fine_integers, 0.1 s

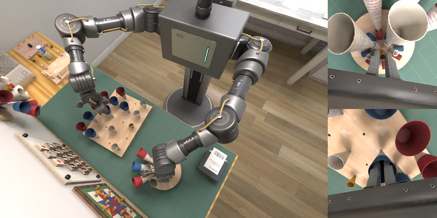R 552 -323 127, 0 0 -100, -51 -86 0, 10. L 675 123 83, 5 -8 -100, -86 -51 -1, 14. Base. Camera 665 190 925, -32 -25 -91, -49 87 -7
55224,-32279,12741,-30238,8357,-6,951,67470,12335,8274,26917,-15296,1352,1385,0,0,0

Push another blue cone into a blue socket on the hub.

55122,-31701,15403,-30201,8346,-32,1100,67426,12253,8054,26923,-15320,1350,897,1,0,-5
